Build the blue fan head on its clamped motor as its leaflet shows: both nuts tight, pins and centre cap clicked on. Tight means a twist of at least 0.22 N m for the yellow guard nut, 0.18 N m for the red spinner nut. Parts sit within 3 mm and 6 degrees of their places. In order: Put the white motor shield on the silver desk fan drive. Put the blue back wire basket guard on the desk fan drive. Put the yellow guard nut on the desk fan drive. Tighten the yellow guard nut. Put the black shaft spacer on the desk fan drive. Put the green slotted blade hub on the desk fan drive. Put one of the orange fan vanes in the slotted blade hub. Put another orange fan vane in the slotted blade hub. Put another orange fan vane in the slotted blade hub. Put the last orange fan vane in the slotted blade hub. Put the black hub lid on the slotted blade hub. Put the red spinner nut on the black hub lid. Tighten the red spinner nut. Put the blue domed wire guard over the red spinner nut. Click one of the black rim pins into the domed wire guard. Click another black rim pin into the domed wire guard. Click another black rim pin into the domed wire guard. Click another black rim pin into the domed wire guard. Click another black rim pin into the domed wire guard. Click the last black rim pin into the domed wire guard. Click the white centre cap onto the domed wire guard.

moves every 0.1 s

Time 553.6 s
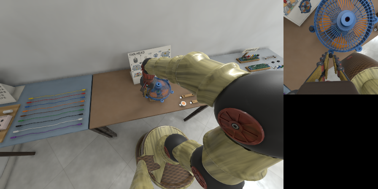C559 R515653347500600500592500461015e548529264

R503499500
hold
hold
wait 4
R501499499
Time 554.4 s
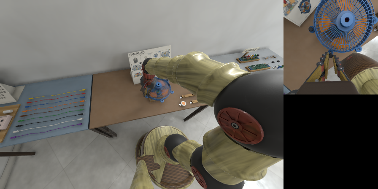C559 R516653347500600500592500461015e548529264

R501500500
R501502500
R501503500
R501504499
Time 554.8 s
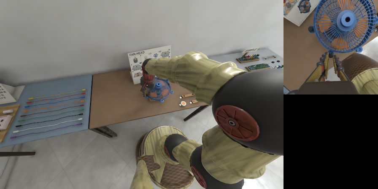C559 R516654348500600500592500461015e547529265

R501504499
R501504499
R501504499
R501504499
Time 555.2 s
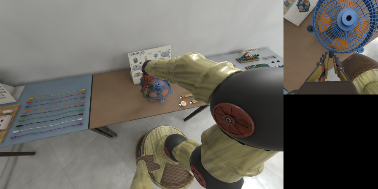C559 R516657348500600500592500461015e547529266

R501504499
R501504499
R502505499
R502506499
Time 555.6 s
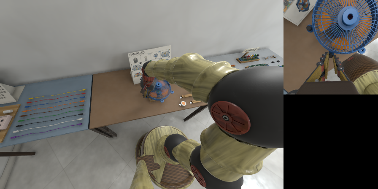C559 R515658348500600500592500461015e547529267

R502506499
R502507499
R502509499
R502509499
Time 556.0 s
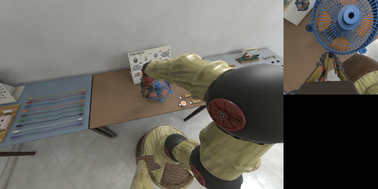C559 R515660348500600500592500461015e546530269

hold
R502504499
R502503499
R502501499
R502499499
R502498499
